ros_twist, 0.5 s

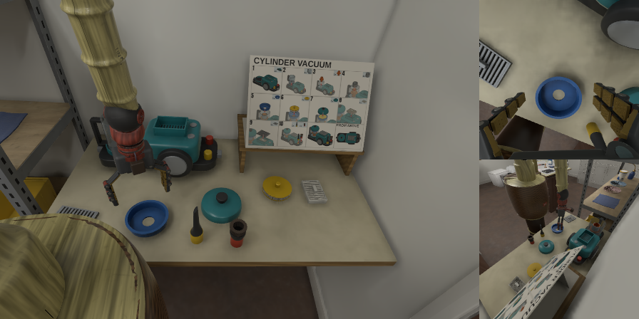R 448 -88 82, -1 1 -100, 36 -93 -1, 132. Camera -117 -231 703, 73 -18 -65, -18 -98 8

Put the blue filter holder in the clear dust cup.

twist: {linear: {x: -0.063, y: -0.019, z: -0.047}, angular: {x: 0.00, y: 0.00, z: 0.00}}
gripper: {position: 0.132}
